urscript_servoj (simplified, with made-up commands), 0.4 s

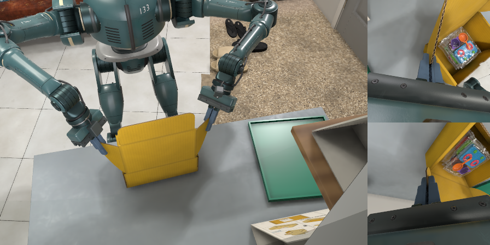R joints 123 38 -127 90 -60 51 -8, 565 -161 933, 29 31 -90, -73 68 0, 2. L joints 101 55 -97 102 95 -50 2, 557 170 929, 45 -46 -76, -71 -70 0, 2. Torso joints 278. Base. Camera 1205 -64 1824, -60 15 -79, 25 97 -1
right: servoj([2.1479, 0.6545, -2.2106, 1.5721, -1.0507, 0.8958, -0.1377])
right: rq_move(250)
left: servoj([1.7542, 0.9563, -1.6986, 1.7764, 1.6644, -0.8685, 0.0263])
left: rq_move(250)
set_torso([0.278])
set_base([0.000, 0.000, 0.0000])

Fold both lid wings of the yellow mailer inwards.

right: servoj([2.1757, 0.6219, -2.1953, 1.6939, -1.2781, 0.8944, 0.3969])
right: rq_move(254)
left: servoj([1.8254, 0.9082, -1.7695, 1.9329, 1.3301, -0.9239, 0.6474])
left: rq_move(255)
set_base([0.000, 0.000, -0.0001])
